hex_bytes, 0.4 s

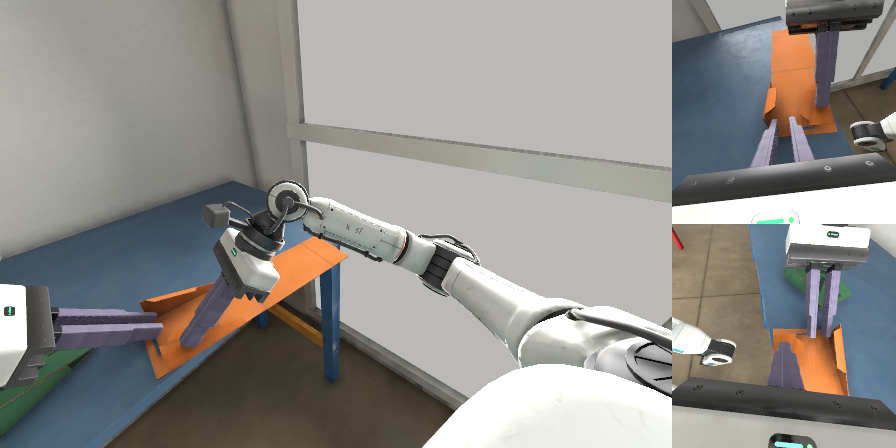R -224 344 231, -58 70 -41, -59 -1 81, 0. L -308 348 253, 48 69 54, 74 2 -67, 20. Base. Camera 1186, 0 52 85, 100 0 0

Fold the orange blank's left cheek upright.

86B7BA7997D17FF82EFFF800800800800800800D81800800800
